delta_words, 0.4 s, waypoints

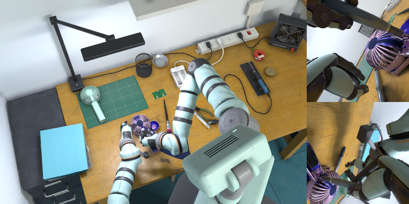R -29 1338 585, -20 56 80, -91 18 -36, 2, tips 12 29 105, 13 50 106, 6 37 55. L -126 1407 617, -28 88 38, 5 41 -91, 9, tips 12 -29 104, 17 -50 105, 4 -50 105. Camera 1460, 0 88 48, 100 0 0

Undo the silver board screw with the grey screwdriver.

R down 3 close 2t502507498i502492498m500500499 L right 0 close 1t500500500i501500501m500500500
